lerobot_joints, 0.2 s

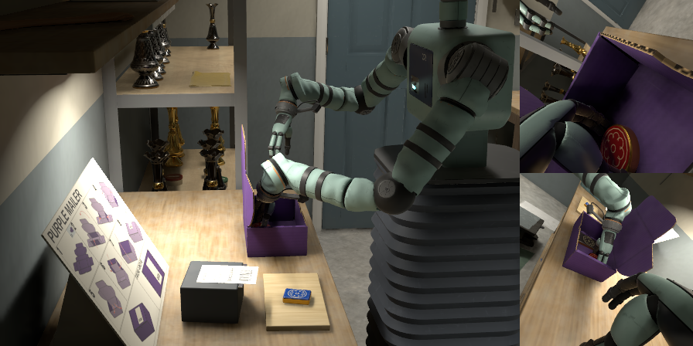R joints 15 50 -15 117 93 -86 3, 400 -229 939, 0 0 -100, 53 85 0, 55, tips 13 5 105, 18 73 105, 3 73 105. L joints 33 13 -35 79 66 -70 -33, 480 7 816, 24 3 -97, -11 99 0, 62, tips 13 -2 104, 18 -79 105, 3 -75 106. Torso joints 319. Base. Camera 578 1565 1452, -6 -95 -30, -100 7 0
{"right_j1.pos": 15.5, "right_j2.pos": 49.7, "right_j3.pos": -14.5, "right_j4.pos": 117.2, "right_j5.pos": 93.3, "right_j6.pos": -86.3, "right_j7.pos": 2.5, "right_grip.pos": 69, "right_thumb_x.pos": 12.8, "right_thumb_y.pos": 5.2, "right_thumb_z.pos": 104.8, "right_index_x.pos": 17.6, "right_index_y.pos": 73.3, "right_index_z.pos": 105.2, "right_middle_x.pos": 3.3, "right_middle_y.pos": 72.9, "right_middle_z.pos": 105.2, "left_j1.pos": 33.3, "left_j2.pos": 13.5, "left_j3.pos": -35.2, "left_j4.pos": 78.8, "left_j5.pos": 65.9, "left_j6.pos": -69.9, "left_j7.pos": -33.1, "left_grip.pos": 77, "left_thumb_x.pos": 13.1, "left_thumb_y.pos": -2.0, "left_thumb_z.pos": 104.3, "left_index_x.pos": 17.5, "left_index_y.pos": -78.6, "left_index_z.pos": 105.3, "left_middle_x.pos": 3.3, "left_middle_y.pos": -75.1, "left_middle_z.pos": 105.5, "t1.pos": 318.5, "forward.pos": 0.0, "left.pos": 0.0, "turn_left.pos": 0.0}

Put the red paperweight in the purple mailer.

{"right_j1.pos": 15.5, "right_j2.pos": 49.7, "right_j3.pos": -14.5, "right_j4.pos": 117.3, "right_j5.pos": 93.3, "right_j6.pos": -86.3, "right_j7.pos": 2.5, "right_grip.pos": 69, "right_thumb_x.pos": 12.8, "right_thumb_y.pos": 5.0, "right_thumb_z.pos": 104.7, "right_index_x.pos": 17.6, "right_index_y.pos": 73.5, "right_index_z.pos": 105.2, "right_middle_x.pos": 3.3, "right_middle_y.pos": 73.5, "right_middle_z.pos": 105.2, "left_j1.pos": 33.6, "left_j2.pos": 14.2, "left_j3.pos": -35.1, "left_j4.pos": 81.4, "left_j5.pos": 66.3, "left_j6.pos": -72.2, "left_j7.pos": -30.2, "left_grip.pos": 76, "left_thumb_x.pos": 13.1, "left_thumb_y.pos": -3.5, "left_thumb_z.pos": 104.4, "left_index_x.pos": 18.0, "left_index_y.pos": -80.6, "left_index_z.pos": 105.1, "left_middle_x.pos": 3.3, "left_middle_y.pos": -76.2, "left_middle_z.pos": 105.5, "t1.pos": 318.5, "forward.pos": 0.2, "left.pos": 0.0, "turn_left.pos": 0.0}
